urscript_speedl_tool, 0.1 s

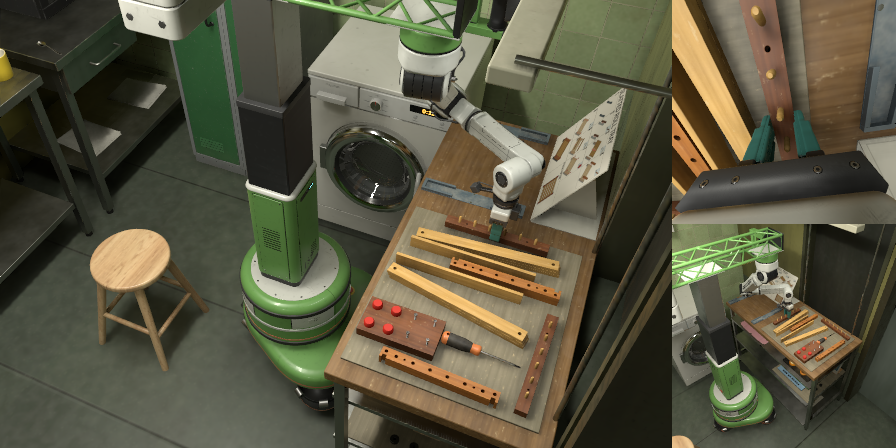R 452 1408 1268, 0 100 -1, 40 1 92, 29. Base. Camera 2311, -1 73 68, 100 1 0

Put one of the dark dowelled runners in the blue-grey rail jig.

speedl(in_tool([0.039, 0.049, -0.193, 0.00, 0.00, 0.00]), a=5)
rq_move(255)
set_base([0.000, 0.000, 0.00])
